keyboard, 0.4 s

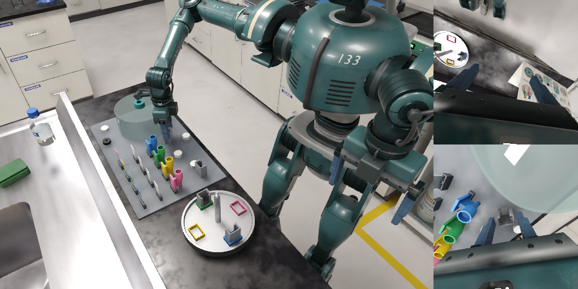R -191 739 887, 1 100 1, 8 -1 100, 47. L 248 473 374, 0 100 0, 68 0 -73, 110. Base. Camera 797, -2 67 74, 100 3 0

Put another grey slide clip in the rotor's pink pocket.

R> f6
